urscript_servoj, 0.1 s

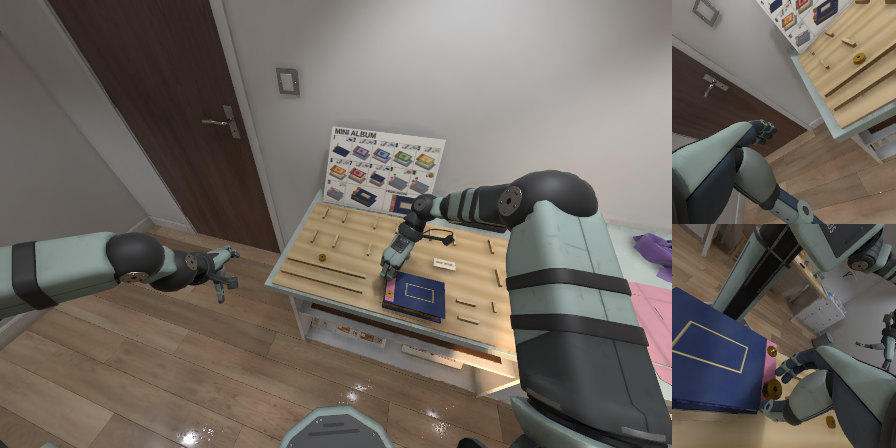R joints 120 13 -1 78 -43 -64 -104, 478 -187 71, 0 1 -100, -63 78 0, 33, tips 13 16 105, 20 62 106, 5 62 105, -8 34 55. L joints 136 54 43 131 56 19 -21, 458 247 117, -1 1 -100, -100 -1 1, 81, tips 13 25 94, 18 -104 95, 4 -105 96, -11 -105 93. Torso joints 680. Base. Camera 136 -5 616, 70 -4 -71, -6 -100 0
servoj([2.0937, 0.2306, -0.0138, 1.3655, -0.7478, -1.1145, -1.8234]) # right
rq_move(149) # right
set_thumb([0.013, 0.016, 0.105]) # right
set_index([0.020, 0.062, 0.106]) # right
set_middle([0.005, 0.062, 0.105]) # right
set_ring([-0.008, 0.034, 0.055]) # right
servoj([2.3806, 0.9391, 0.7536, 2.2806, 0.9747, 0.3401, -0.3724]) # left
rq_move(0) # left
set_thumb([0.013, 0.025, 0.094]) # left
set_index([0.018, -0.104, 0.095]) # left
set_middle([0.004, -0.105, 0.096]) # left
set_ring([-0.011, -0.105, 0.093]) # left
set_torso([0.680])
set_base([0.000, 0.000, 0.0000])

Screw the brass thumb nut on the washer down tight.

servoj([2.0119, 0.1220, -0.0349, 1.2069, -0.8709, -1.3421, -2.0209]) # right
set_index([0.020, 0.063, 0.106]) # right
set_middle([0.005, 0.061, 0.105]) # right
servoj([2.3815, 0.9405, 0.7534, 2.2817, 0.9751, 0.3401, -0.3726]) # left
set_thumb([0.013, 0.026, 0.094]) # left
set_index([0.018, -0.103, 0.095]) # left
set_ring([-0.011, -0.104, 0.093]) # left
set_base([0.000, 0.000, -0.0004])
